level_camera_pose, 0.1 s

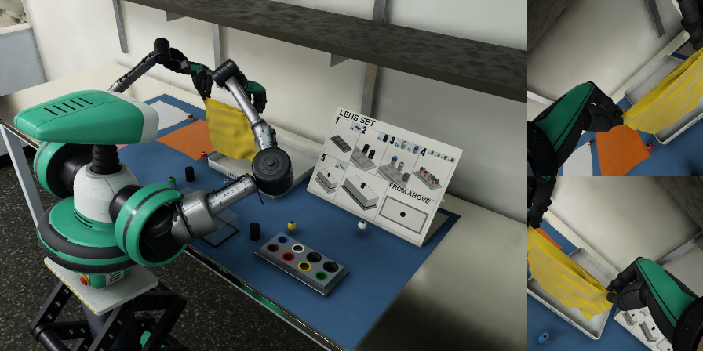R -48 623 1305, 8 98 16, 51 -17 84, 0, tips 15 36 125, 22 50 126, 4 50 125, -13 46 122, -28 49 109. L -198 626 1441, 13 99 11, -77 17 -61, 0, tips 15 -38 126, 21 -51 126, 3 -52 126, -13 -47 122, -27 -49 109. Base. Camera 906, 0 55 83, 100 0 0
R488656576508598516551483584000t500500500i500500500m500500500r500500500l500500500 L450657610513599511423517439000t500500500i500500500m500500500r500500500l500500500 B500500500

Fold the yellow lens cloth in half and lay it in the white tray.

R487656576509598515551483584000t501512496i499493498m500497499 L449656611513599511423517439000t502484495i499508497m500504498 B504494499
